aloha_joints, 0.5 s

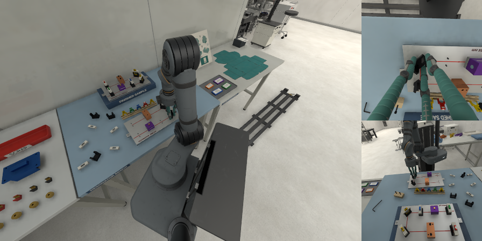R joints 99 -54 10 133 -10 43 -71, 217 -334 32, 1 0 -100, -25 97 0, 31. Torso joints 699. Base. Camera -32 101 663, 22 -54 -81, -92 -38 0
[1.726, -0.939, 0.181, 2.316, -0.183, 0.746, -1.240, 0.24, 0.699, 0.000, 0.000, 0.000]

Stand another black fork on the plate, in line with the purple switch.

[1.725, -0.939, 0.180, 2.318, -0.182, 0.744, -1.240, 0.34, 0.699, 0.000, 0.000, 0.000]
